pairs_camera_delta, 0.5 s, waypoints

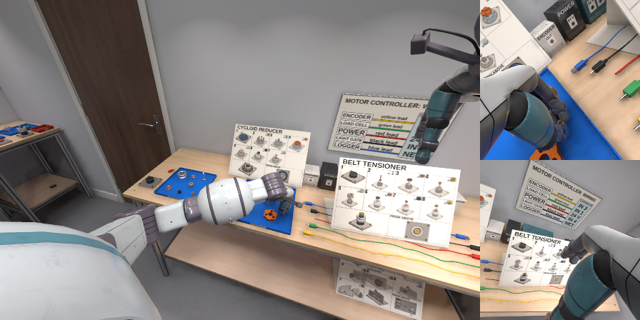R 402 -37 408, 0 85 53, 66 -39 64, 119, tips 21 -13 152, 30 130 154, 6 130 155. L 193 230 848, 2 84 55, -50 48 -72, 2, tips 22 -47 152, 34 -70 154, 9 -69 154. Camera 666, 0 -85 -53

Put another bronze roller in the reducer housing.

R: position x=+0 y=+0 z=+0 | L: position x=-20 y=-49 z=-21 rotation rx=+0.0 ry=+4.2 rz=+2.6 grip=-2 thumb thumb_x=+1 thumb_y=-7 thumb_z=-2 index index_x=-1 index_y=+6 index_z=-2 middle middle_x=+0 middle_y=+3 middle_z=-1
